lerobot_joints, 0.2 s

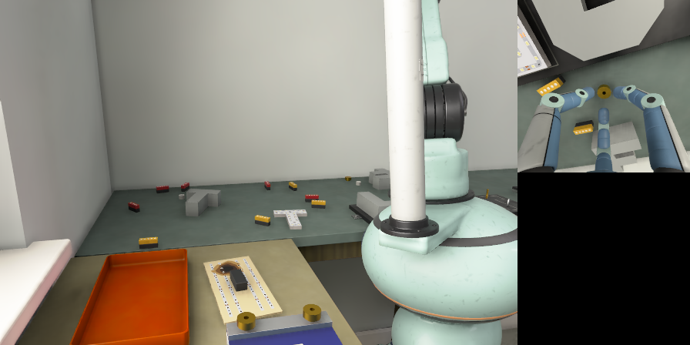R joints 63 29 127 18 22 -91, 153 -351 41, 0 0 -100, 98 19 0, 33, tips 0 -24 146, 22 12 147, -21 12 146. Torso joints 280. Base. Camera -327 775 381, 70 -67 -25, -70 -72 0
{"j1.pos": 63.2, "j2.pos": 29.0, "j3.pos": 126.5, "j4.pos": 18.5, "j5.pos": 21.9, "j6.pos": -91.3, "grip.pos": 23, "thumb_x.pos": 0.0, "thumb_y.pos": -24.3, "thumb_z.pos": 146.4, "index_x.pos": 21.5, "index_y.pos": 12.2, "index_z.pos": 146.9, "middle_x.pos": -21.1, "middle_y.pos": 12.2, "middle_z.pos": 146.4, "t1.pos": 280.0, "forward.pos": 0.0, "left.pos": 0.0, "turn_left.pos": 0.0}

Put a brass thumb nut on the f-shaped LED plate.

{"j1.pos": 63.1, "j2.pos": 29.4, "j3.pos": 126.4, "j4.pos": 18.7, "j5.pos": 21.7, "j6.pos": -91.5, "grip.pos": 23, "thumb_x.pos": 0.0, "thumb_y.pos": -24.8, "thumb_z.pos": 146.6, "index_x.pos": 21.6, "index_y.pos": 12.7, "index_z.pos": 146.3, "middle_x.pos": -20.9, "middle_y.pos": 12.7, "middle_z.pos": 146.6, "t1.pos": 280.0, "forward.pos": -0.1, "left.pos": 0.0, "turn_left.pos": 0.0}
